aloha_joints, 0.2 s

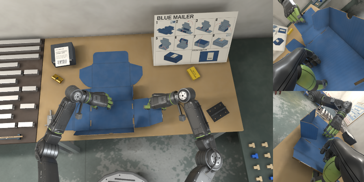R joints 70 34 -61 65 112 -82 -71, 543 -142 56, -1 18 -98, -10 98 18, 29, tips 16 16 107, 16 77 107, 6 43 74, -10 40 66, -21 39 60. L joints 54 25 -34 76 75 -89 -52, 543 129 18, 2 0 -100, -13 99 0, 48, tips 15 -15 125, 21 -78 126, 4 -78 125, -12 -79 122, -27 -81 109. Torso joints 297. Base. Camera 176 -85 1290, 35 3 -94, 8 -100 0
[0.938, 0.429, -0.602, 1.321, 1.317, -1.560, -0.904, 0.50, 0.015, -0.015, 0.125, 0.021, -0.078, 0.126, 0.004, -0.078, 0.125, -0.012, -0.079, 0.122, -0.027, -0.081, 0.109, 1.227, 0.593, -1.058, 1.128, 1.953, -1.432, -1.233, 0.30, 0.016, 0.016, 0.107, 0.016, 0.077, 0.107, 0.006, 0.043, 0.074, -0.010, 0.040, 0.066, -0.021, 0.039, 0.060, 0.297, 0.000, 0.000, 0.000]

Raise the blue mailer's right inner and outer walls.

[0.909, 0.427, -0.607, 1.304, 1.311, -1.537, -0.930, 0.49, 0.015, -0.018, 0.125, 0.022, -0.084, 0.126, 0.004, -0.078, 0.125, -0.012, -0.080, 0.122, -0.027, -0.081, 0.109, 1.265, 0.567, -1.052, 1.160, 1.947, -1.435, -1.155, 0.30, 0.016, 0.017, 0.107, 0.016, 0.077, 0.108, 0.006, 0.043, 0.074, -0.010, 0.040, 0.066, -0.021, 0.039, 0.060, 0.297, 0.000, 0.000, 0.000]
